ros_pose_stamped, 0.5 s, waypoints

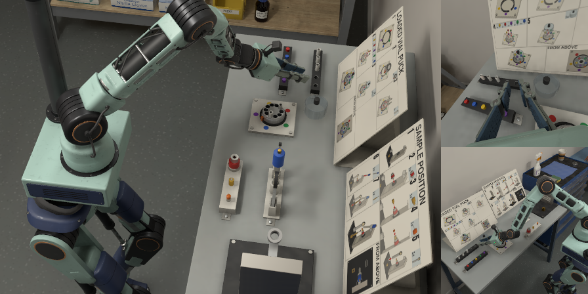R 556 459 85, 76 36 -55, 43 -90 0, 23. Base. Camera 492 -1057 1536, -7 63 -77, 99 13 2
pose: {position: {x: 0.5557, y: 0.4586, z: 0.0850}, orientation: {x: -0.859, y: -0.192, z: -0.463, w: 0.104}}
gripper: {position: 0.0232}
base: {forward: 0.0000, left: 0.0000, turn_left: 0.000}

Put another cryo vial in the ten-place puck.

pose: {position: {x: 0.6001, y: 0.5470, z: 0.0643}, orientation: {x: -0.848, y: -0.224, z: -0.463, w: 0.124}}
base: {forward: -0.0001, left: 0.0000, turn_left: 0.000}
